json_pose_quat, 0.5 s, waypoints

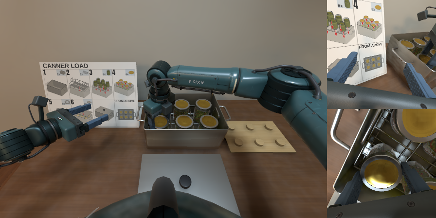R 473 13 114, -1 1 -100, 70 -71 -1, 70. L 457 239 184, 79 -55 -26, -57 -82 0, 88. Base. Head 0 43. Camera 112 0 520, 73 0 -68, 0 -100 0
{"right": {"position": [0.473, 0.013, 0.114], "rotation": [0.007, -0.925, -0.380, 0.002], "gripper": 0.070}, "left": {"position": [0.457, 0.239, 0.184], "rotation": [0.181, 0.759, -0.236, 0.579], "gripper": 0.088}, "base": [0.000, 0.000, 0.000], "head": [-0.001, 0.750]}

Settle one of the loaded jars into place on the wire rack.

{"right": {"position": [0.477, 0.013, 0.118], "gripper": 0.056}, "left": {"position": [0.457, 0.238, 0.184]}, "head": [0.001, 0.750]}
